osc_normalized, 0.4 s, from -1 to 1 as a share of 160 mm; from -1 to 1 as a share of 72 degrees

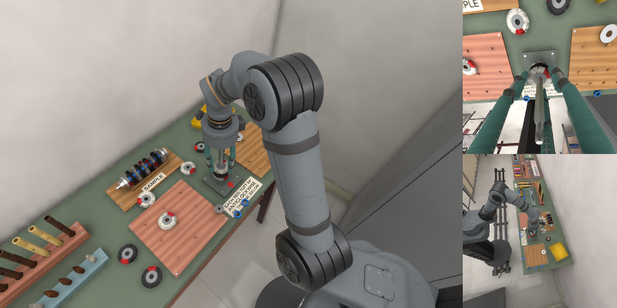R 547 -82 88, -1 0 -100, 61 -80 -1, 52. Base. Camera 252 240 726, 37 -47 -80, -77 -64 2

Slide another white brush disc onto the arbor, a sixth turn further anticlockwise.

[0.004, 0.003, -0.045, 0.002, 0.003, 0.000, -0.01, 0.000, 0.000, 0.000]
